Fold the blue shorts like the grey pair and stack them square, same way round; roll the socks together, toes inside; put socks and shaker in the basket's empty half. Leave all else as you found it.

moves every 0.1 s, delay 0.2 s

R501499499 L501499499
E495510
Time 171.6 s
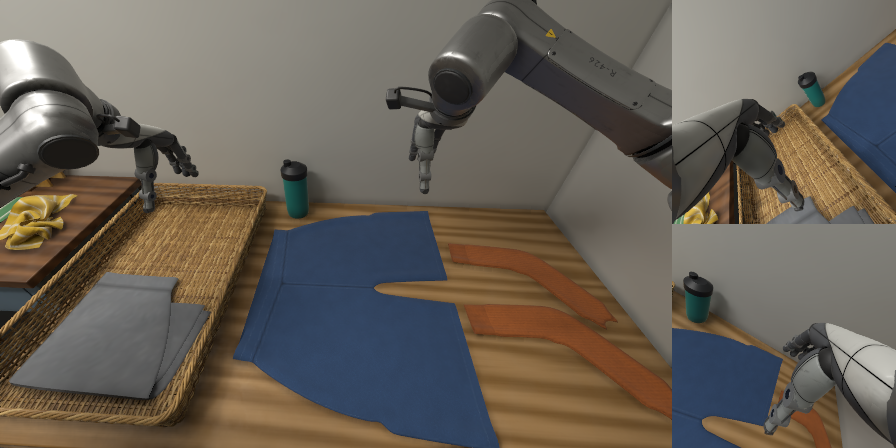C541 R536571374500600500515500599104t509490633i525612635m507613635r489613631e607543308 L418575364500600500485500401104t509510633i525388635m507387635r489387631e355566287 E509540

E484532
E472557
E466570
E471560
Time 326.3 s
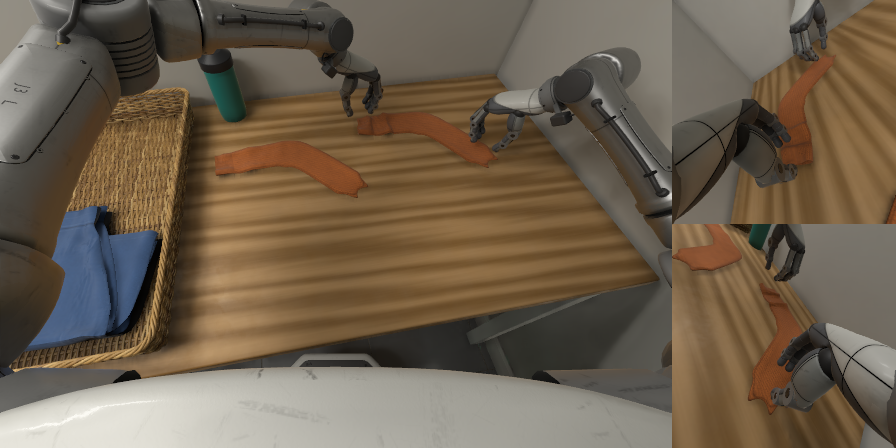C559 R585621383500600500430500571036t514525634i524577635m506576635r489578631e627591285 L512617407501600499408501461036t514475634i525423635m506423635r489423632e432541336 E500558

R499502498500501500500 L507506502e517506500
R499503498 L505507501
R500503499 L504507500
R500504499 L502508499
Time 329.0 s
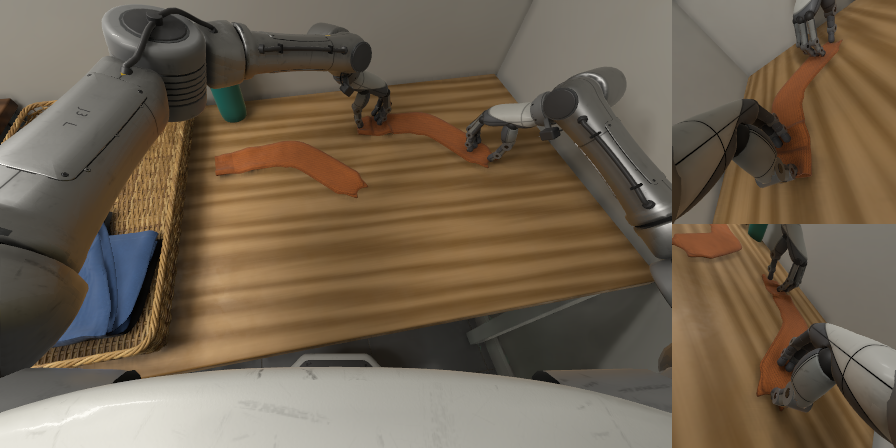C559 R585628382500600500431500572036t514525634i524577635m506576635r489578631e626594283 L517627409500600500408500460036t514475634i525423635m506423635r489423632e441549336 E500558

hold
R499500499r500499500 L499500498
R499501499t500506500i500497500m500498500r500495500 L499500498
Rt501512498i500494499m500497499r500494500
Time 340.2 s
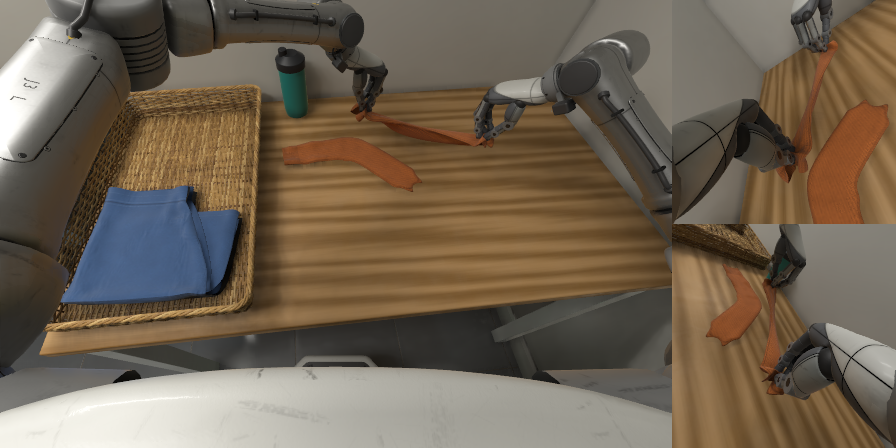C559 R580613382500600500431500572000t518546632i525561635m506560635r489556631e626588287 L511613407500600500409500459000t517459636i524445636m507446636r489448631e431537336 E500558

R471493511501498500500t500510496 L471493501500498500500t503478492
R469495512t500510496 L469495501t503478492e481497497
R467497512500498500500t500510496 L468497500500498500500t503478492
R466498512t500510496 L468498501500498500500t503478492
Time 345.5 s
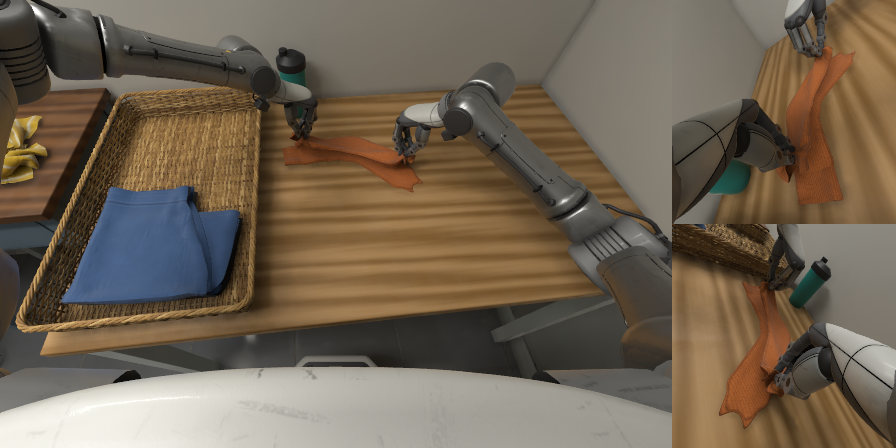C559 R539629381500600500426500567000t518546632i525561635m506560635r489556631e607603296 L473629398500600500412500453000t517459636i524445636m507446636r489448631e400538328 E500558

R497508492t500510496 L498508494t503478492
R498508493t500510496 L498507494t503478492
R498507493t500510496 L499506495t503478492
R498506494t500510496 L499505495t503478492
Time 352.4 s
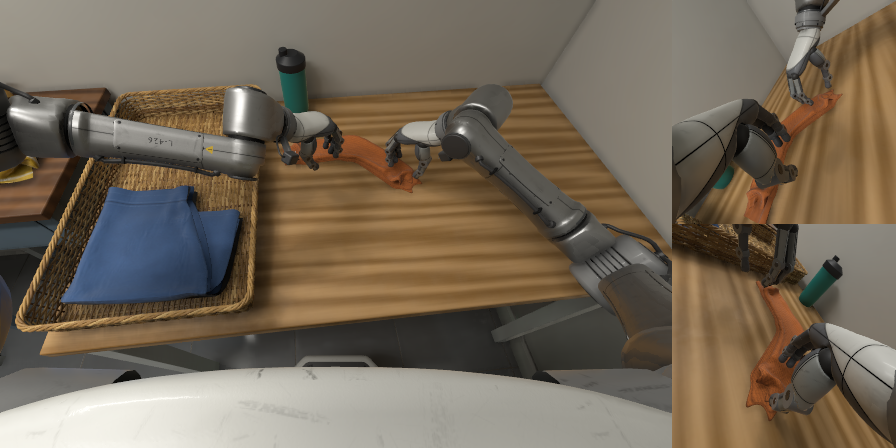C559 R537633374500600499425500566052t513517634i525585636m507585635r488585631e608606292 L490621366514598514430519432038t514477634i525423635m507422635r489422632e382562316 E500558

R497500500 L514506473505493495500e507538492
R498501500 L512507475505493496500
R498502500 L511507477505494497500
R498502500 L510507478504495497500
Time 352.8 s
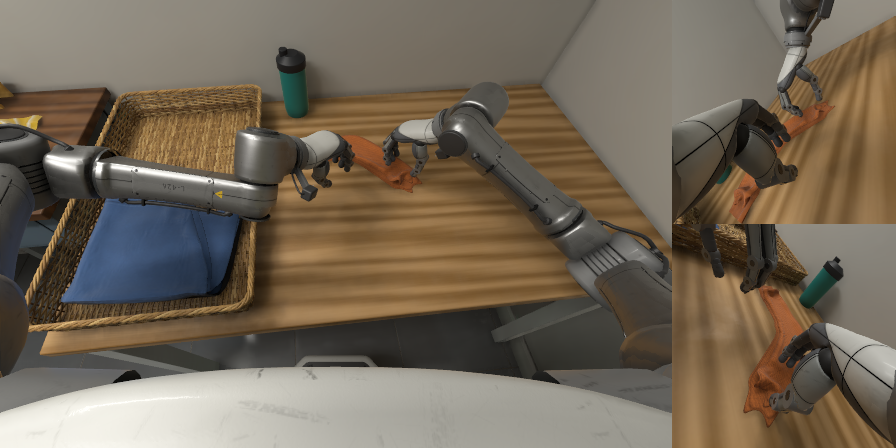C559 R536633374500600499425500566052t513517634i525585636m507585635r488585631e607606293 L497623356519596523439529427038t514477634i525423635m507422635r489422632e384577313 E500558

R499502500 L508506481503495497500
R499502499 L506505484503496497500
L504503490
hold
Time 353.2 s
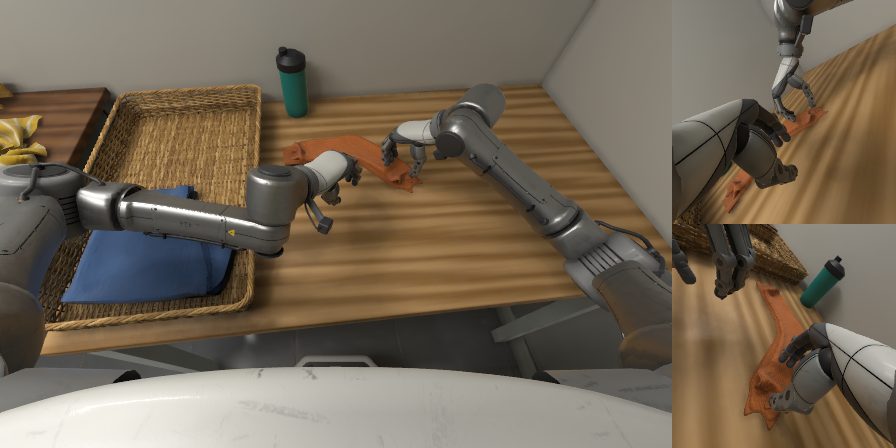C559 R535634375500600499425500566052t513517634i525585636m507585635r488585631e607607293 L501626348521593530446536424038t514477634i525423635m507422635r489422632e388589309 E500558

R500499500 L500500498
hold
L500499499500499500500
hold
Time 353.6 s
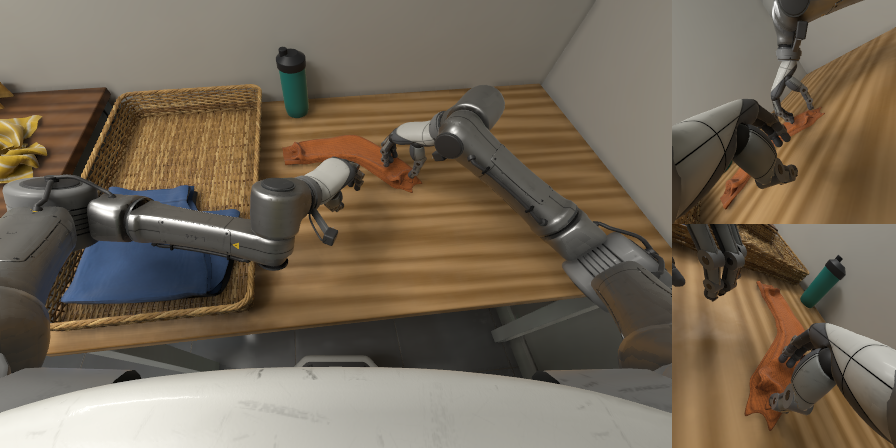C559 R535635375500600499425500566052t513517634i525585636m507585635r488585631e607607293 L501626346522593531447538424038t514477634i525423635m507422635r489422632e388591309 E500558

R500501499 L500499499500500500500
R500505499
R500506499
R500504499
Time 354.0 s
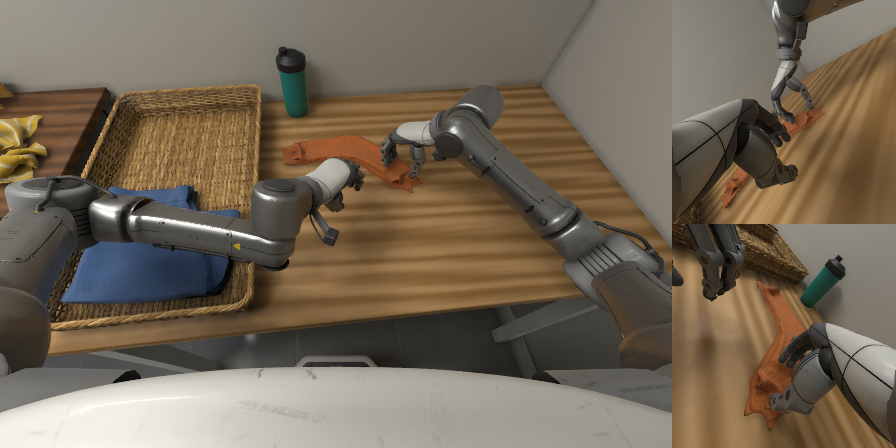C559 R535635375500600499425500566052t513517634i525585636m507585635r488585631e606607293 L501626346521593531448538423038t514477634i525423635m507422635r489422632e389591309 E500558

R499502499
R499501499
R500501499
hold
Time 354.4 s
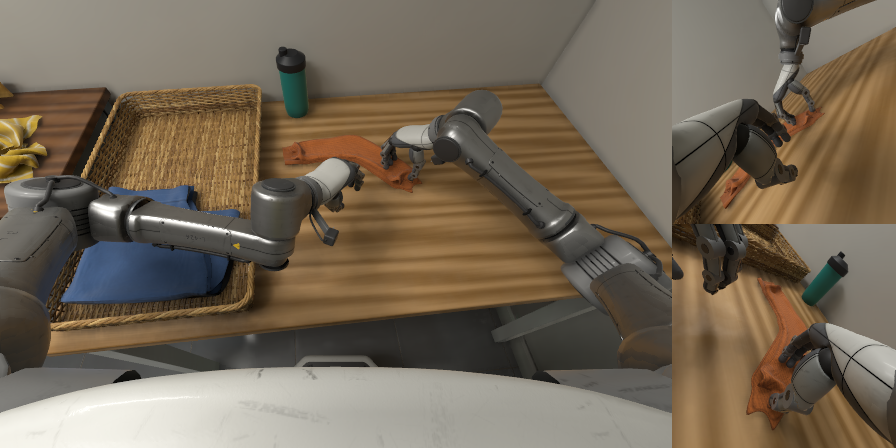C559 R535637375500600499425500566052t513517634i525585636m507585635r488585631e606608292 L501626346521593531448538424038t514477634i525423635m507422635r489422632e389591309 E500558

R500500499
R499500499
R499501499
hold
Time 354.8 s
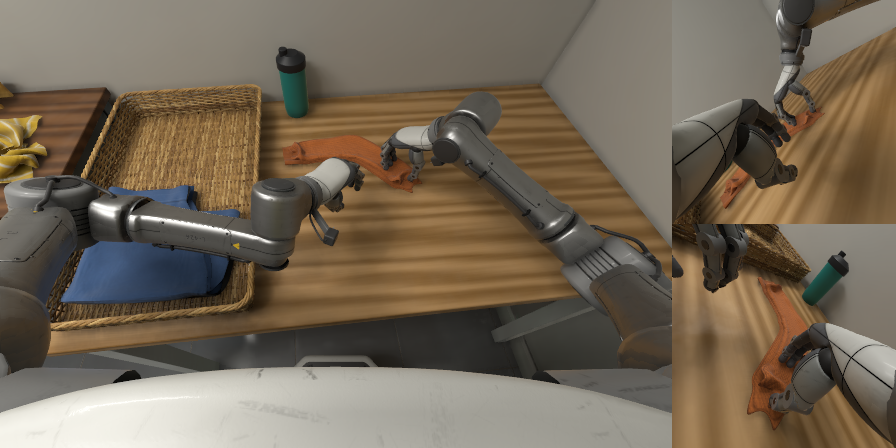C559 R535638375500600499425500566052t513517634i525585636m507585635r488585631e606608292 L501626346521593531448538423038t514477634i525423635m507422635r489422632e389591309 E500558

R500500499
R500500499
R500501499
hold
hold
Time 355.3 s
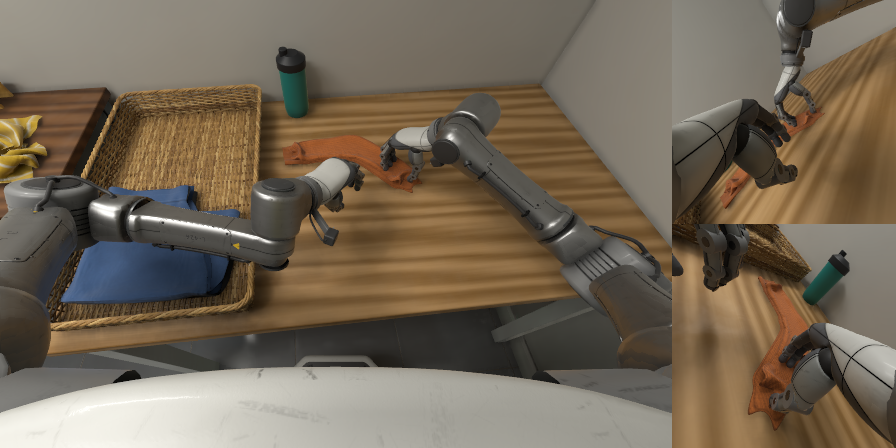C559 R535639375500600500425500566052t513517634i525585636m507585635r488585631e606608292 L501626346521593531448538423038t514477634i525423635m507422635r489422632e389591309 E500558

hold
Rt501504500i500496500m500496500r500496500
R500500499t501506500i500495500m500495500r500495500
R500501499i500495500m500495500r500495500
Rt501504500i500494500m500495500r500495500
R499501499t501504500i500494500m500495500r500495500
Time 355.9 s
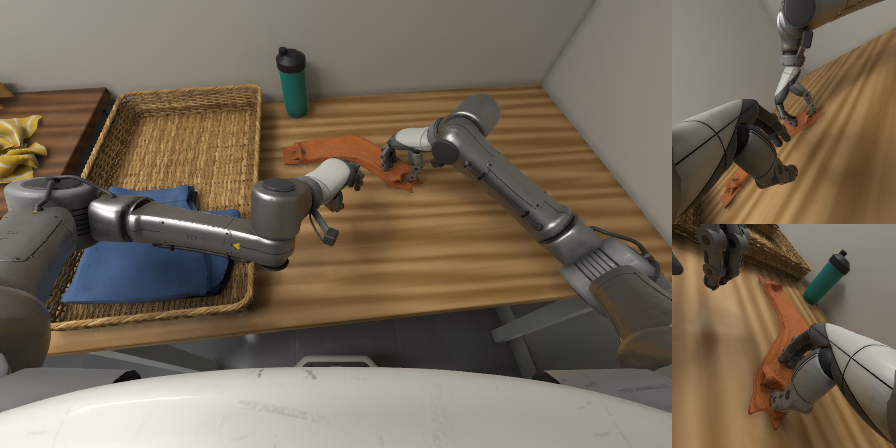C559 R535639375500600500425500566044t514521634i525581636m507581635r489581631e606609292 L501626346521593531448538423038t514477634i525423635m507422635r489422632e389591309 E500558

Ri500494500m500495500r500495500
R500501499t501504500i500494500m500495500r500495500
Rt501504500i500494500m500495500r500495500
Rt501504500i500494500m500495500r500495500
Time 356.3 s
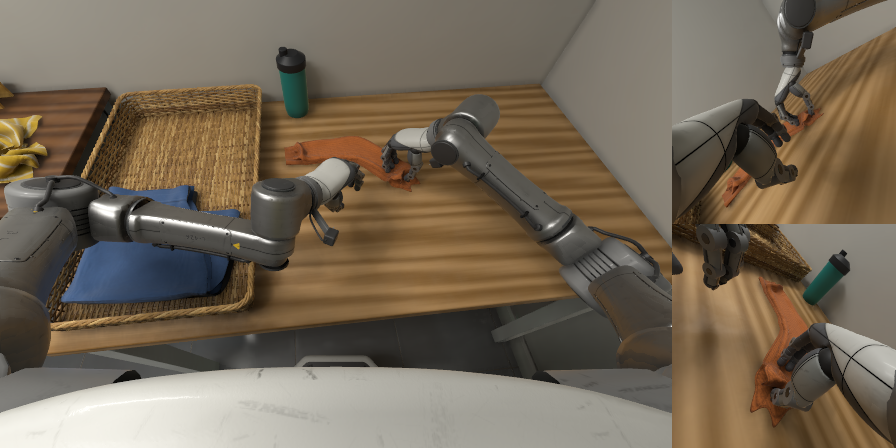C559 R535639375500600500425500566035t514525634i525576636m507576635r489576631e606609292 L502626346521593531448538424038t514477634i525423635m507422635r489422632e389591309 E500558

R500502499t501504500i500493499m500495500r500495500
Rt501504500i500493499m500495500r500495500
Rt501504500i500494500m500495500r500495500
Rt501505500i500495500m500496500r500495500
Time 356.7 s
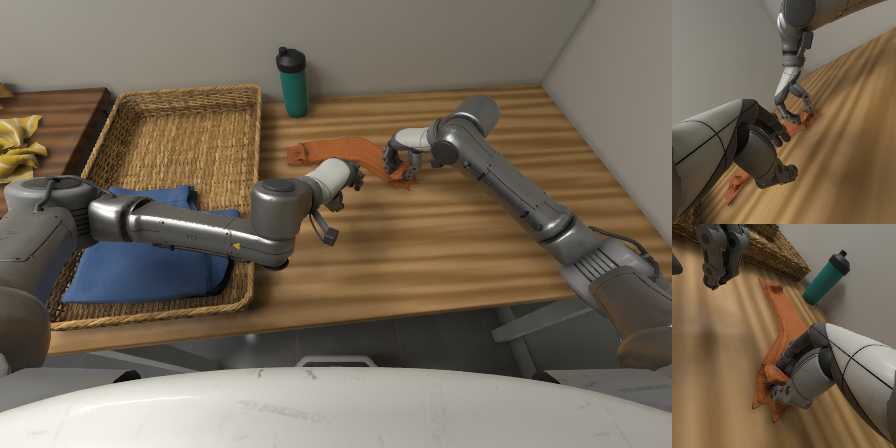C559 R535639375500600500425500566024t515529634i525569636m507570635r489569631e606609292 L502626346521593531448538424038t514477634i525423635m507422635r489422632e389591309 E500558

Rt501505500i500495500m500496500r500495500
R501501498t501505500i500494500m500496500r500495500
Rt501505500i500494500m500496500r500494500
Rt501505500i500494500m500496500r500494500
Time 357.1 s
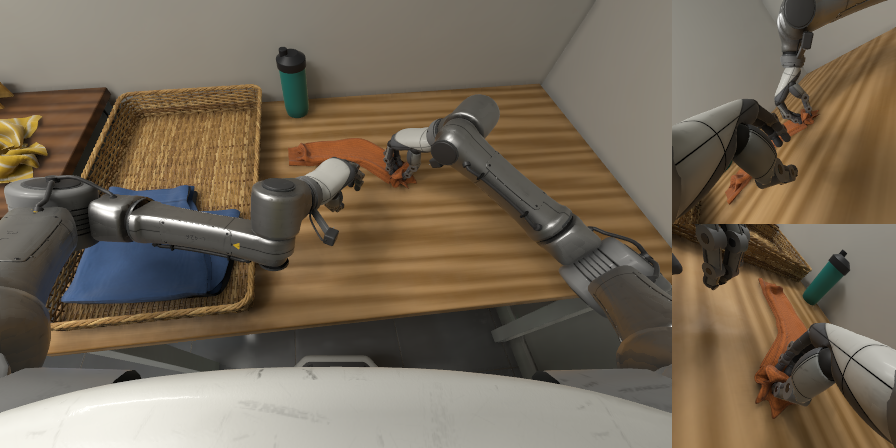C559 R535639375500600500425500566013t516534634i525563636m507564635r489563632e606609292 L502626346521593531448538424038t514477634i525423635m507422635r489422632e389591309 E500558

R500502499t501505500i500493499m500495500r500494500
Rt501506500i500493499m500495500r500494500
Rt501507499i500493498m500495500r500494499
Rt501503499i499498499m500494500
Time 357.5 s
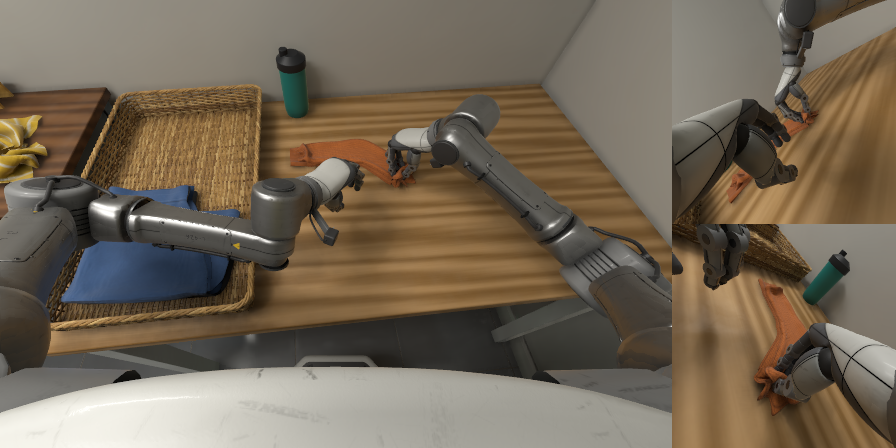C559 R535639375500600500425500566006t516536635i525557636m507560636r489557632e606609292 L502626346521593531448538424038t514477634i525423635m507422635r489422632e389591309 E500558

R500501499t501506498i499497499m500498499
Rt502513496i498493498m499497498
Rt502520494i498490496m499496497r500499500
R500502499t503524492i497488495m499494497
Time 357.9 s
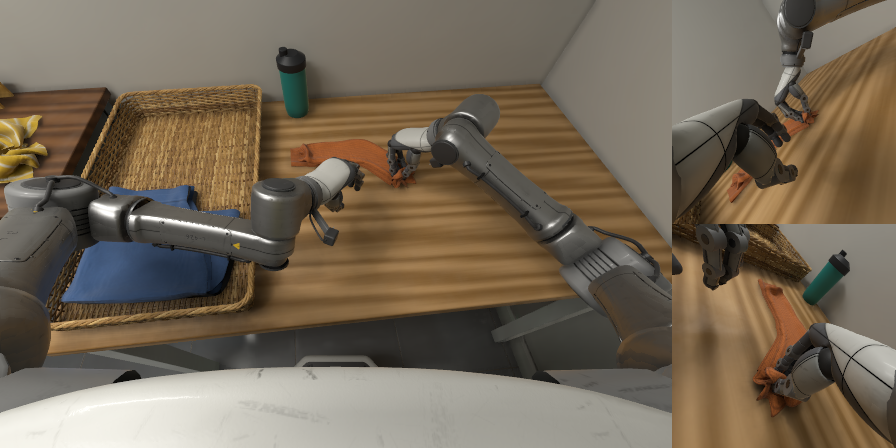C559 R535639375500600500425500566005t516535635i525556636m507558636r489552631e606609292 L502626346521593531448538424038t514477634i525423635m507422635r489422632e389591309 E500558

Rt503524492
Rt503523492
Rt503523492
Rt503523492
Rt503523492
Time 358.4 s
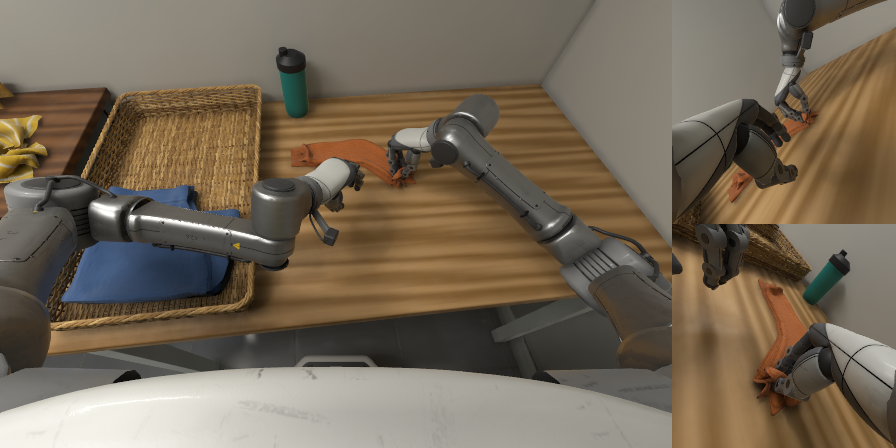C559 R535639375500600500425500566004t516537635i525555636m506558636r488553632e606609292 L502626346521593531448538424038t514477634i525423635m507422635r489422632e389591309 E500558

Rt503523492
R500501499t503523492
Rt503523492
Rt503523492
R500502499t503523492
Rt503523492
Rt503523492
R500501499t503523492
Rt503523492
R500502499t503523492
Rt503523492
Rt503523492
Rt503523492
Rt503523492
Rt503523492
Rt503523492
R500501499t503523492
Rt503523492
Rt503523492
Rt503523492
Rt503523492
R500501499499499498500t503523492
R499499500497499496500t503523492
R498497501495500494500t503523492
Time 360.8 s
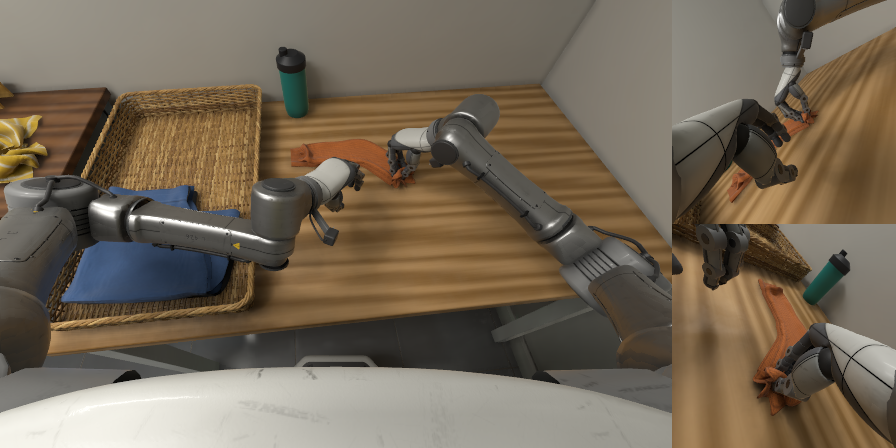C559 R535639375501600499425501566004t516537635i525555636m506559636r488553632e606608292 L501626346521593531448538424038t514477634i525423635m507422635r489422632e389591309 E500558

R497495501494500493500t503523493
R497493502494500492500t503523493
R496494502493500491500t503523493
R495495502492500491500t503522492
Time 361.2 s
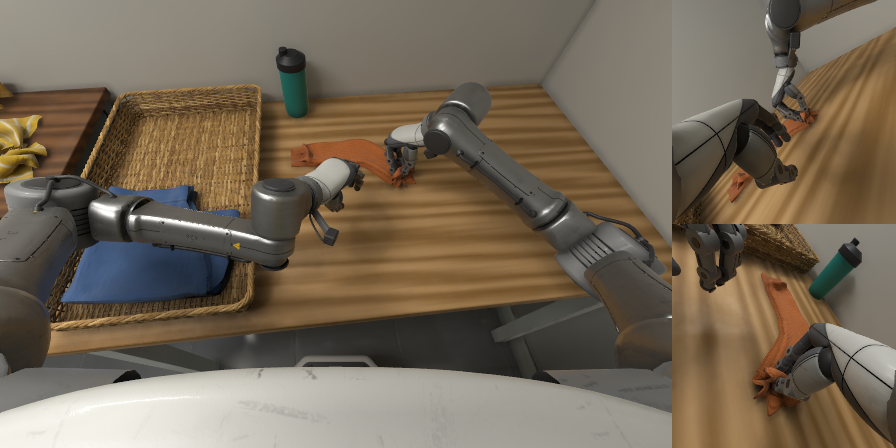C559 R535637375510599491425514565004t516537635i526555636m506559636r488552632e603604299 L501626346521593531448537423038t514477634i525423635m507422635r489422632e389591309 E500558

R495495503491500490500t503523492
R495496504491500489500t503523492
R495496504490500489500t503523492
R495496504490500489500t503523492
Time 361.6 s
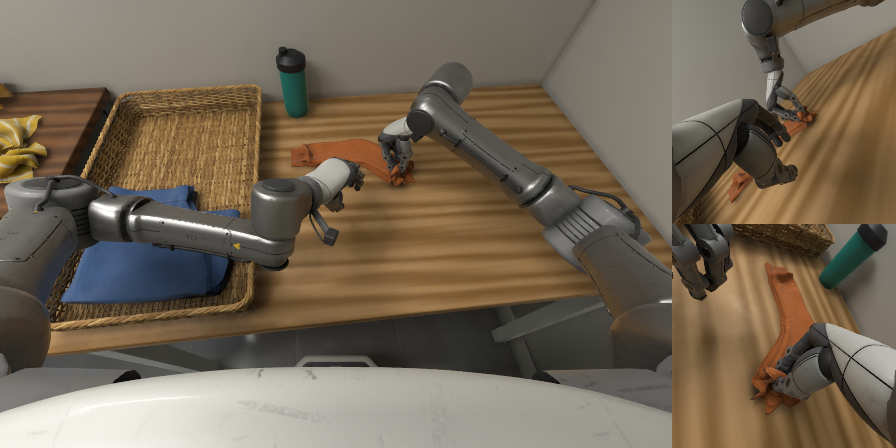C559 R533636376525595479429532562004t516537635i526555636m506559636r488552632e596598309 L502626346521593531448538423038t514477634i525423635m507422635r489422632e389591309 E500558

R494497504490500489500t503523492
R494498504491500489500t503523492
R494498503491500489500t503523492
R494499504491500489500t503523492
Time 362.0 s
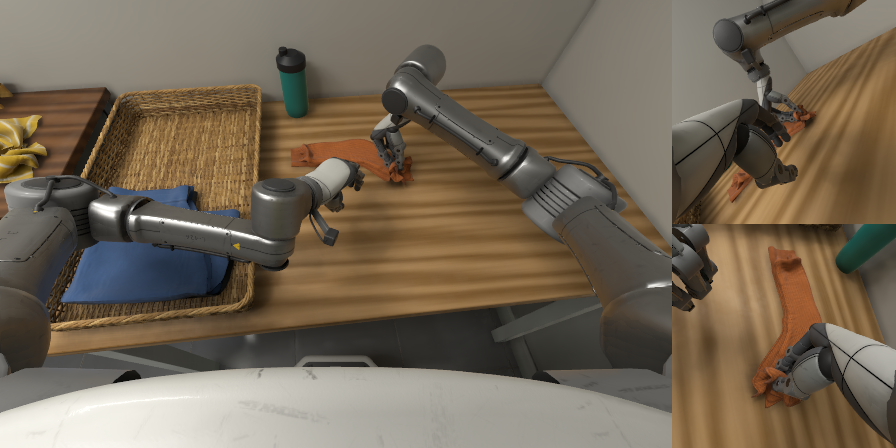C559 R532635378539585465436552556004t516538635i526555636m506559636r488552632e587591318 L502626346521593531448538423038t514477634i525423635m507422635r489422632e389591309 E500558

R494499504491500489500t503523492
R494499504491500490500t503523492
R495499503492499490500t503523492e473479516
R496499503493499491500t503522492e474478515
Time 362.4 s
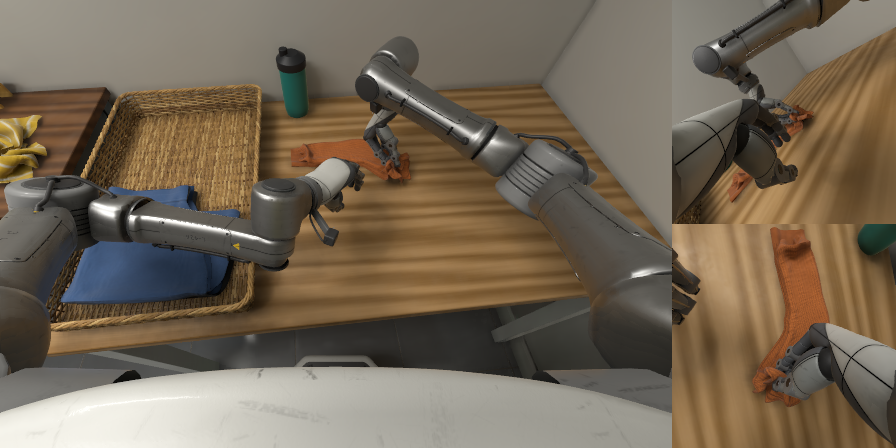C559 R530634379552572454445569548004t516538635i525555636m506559636r488552632e574586325 L502626346521593531448538423038t514477634i525423635m507422635r489422632e389591309 E500558

R497499503494500492500t503522492e472484512
R496500502494500493500t503522492
R496500502495500494500t503522492
R497500501496500496500t503522492
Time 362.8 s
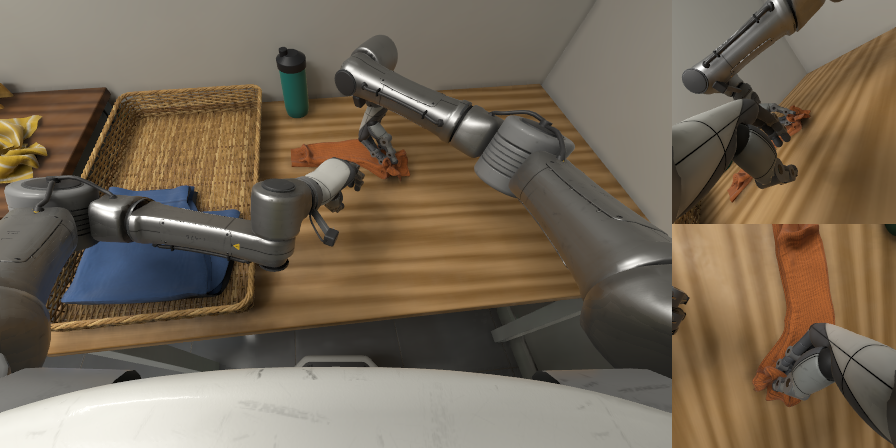C559 R529634381560560447454580539003t516538635i526555636m506559636r489552632e564579330 L502626346521593531448538423038t514477634i525423635m507422635r489422632e389591308 E500558

Rt503522492
Rt503522493
Rt503522493
Rt503522492
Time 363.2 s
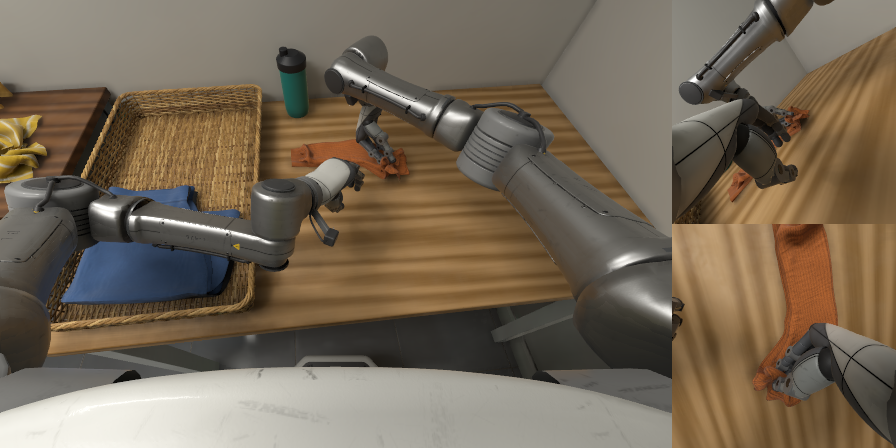C559 R528634381562556445458583536003t516538635i526555636m506559636r489552632e559577330 L502626346521593531448538423038t514477634i525423635m507422635r489422632e389591308 E500558

Rt503522492
Rt503522492
Rt502521493i497489496m500494497r500501500
R502498498501500500500t501512495i499497498m500500498r500507500e502496501
R502496498502500501500t500499498i499509500m500508499r500513500e507494502
R502496498502500502500t499493499i500513500m500511499r500517500e508494502
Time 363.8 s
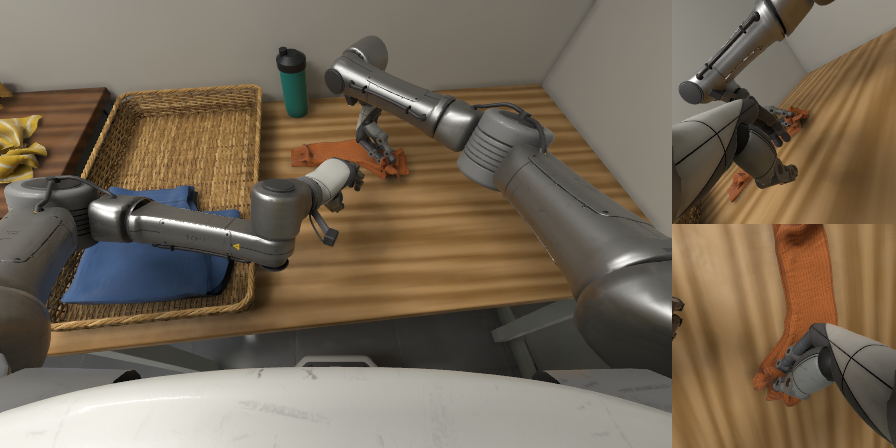C559 R528634381562556446457583537004t516538635i525556636m506560636r488554632e560577330 L502626346521593531448538423038t514477634i525423635m507422635r489422632e389591308 E500558

R502496498502501502500t498490500i499516500m500510500r500512500e507495501
R502496498502501502500i500510499m500505500r500507500
R502496498502500502500t500497500i500503499r500503500
R501497497502500502500
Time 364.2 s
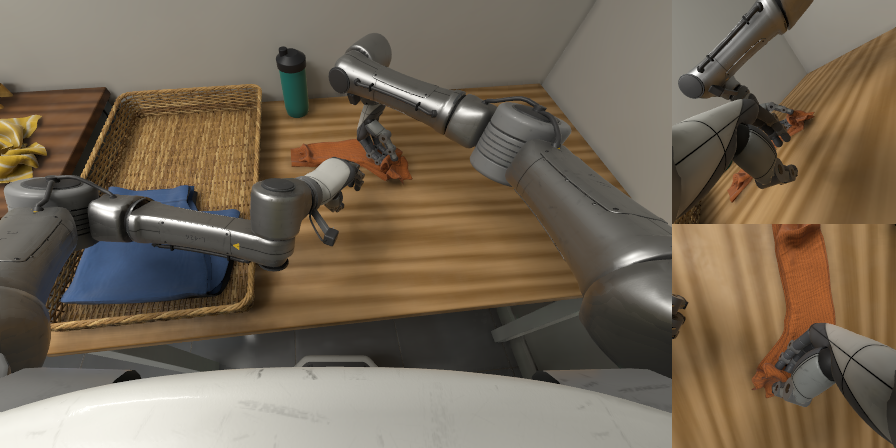C559 R529633381560559447456580540025t515531634i525572636m506571635r488570631e565575331 L502626346521593531448538424038t514477634i525423635m507422635r489422632e389591308 E500558

R502497498
hold
hold
hold
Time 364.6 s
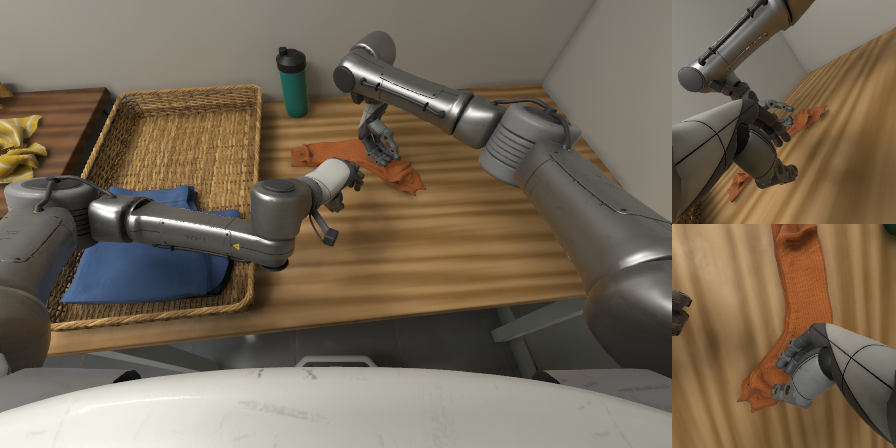C559 R529632381559561448454579541025t515530634i525571635m506571635r488571631e567575330 L502626346521593531448538423038t514477634i525423635m507422635r489422632e389591308 E500558

R497495500503500503500
R495491502505500506500
R495488503506500508500
R496488502507500508500
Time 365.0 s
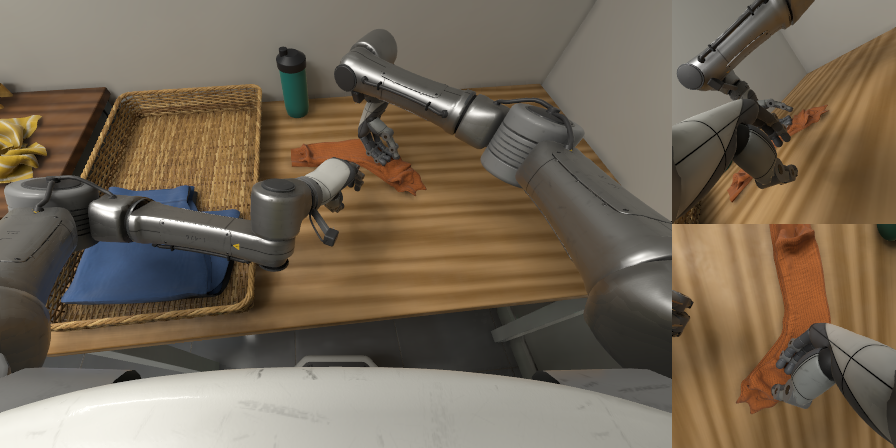C559 R528631381557566450451575544025t515530634i525571635m506571635r488571632e569575330 L502626346521593531448538424038t514477634i525423635m507422635r489422632e389591308 E500558

R498488500508500510500
R501490498509500511500
R505491495510500511500
R507491493510500511500
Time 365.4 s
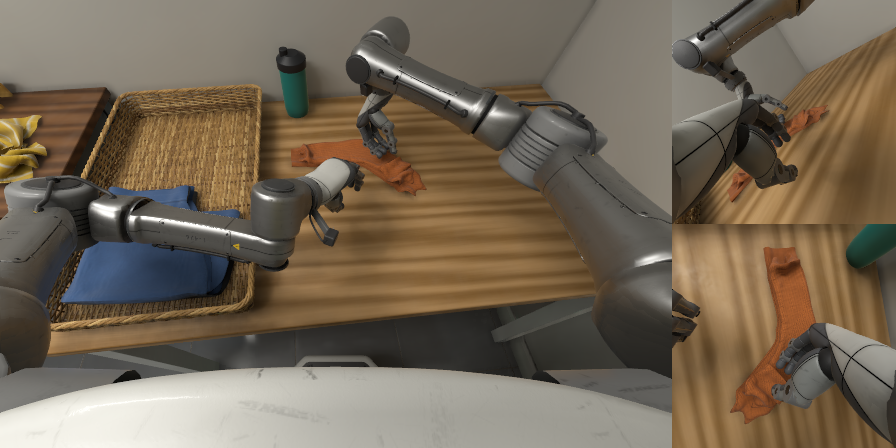C559 R526627382547578459441562552025t515530634i525571635m506571635r488571632e578577328 L502626346521593531448538424038t514477634i525423635m507422635r489422632e389591308 E500558

R509492492510500512500
R510494491510500512500
R510496490510500513500
R510498490510500513500
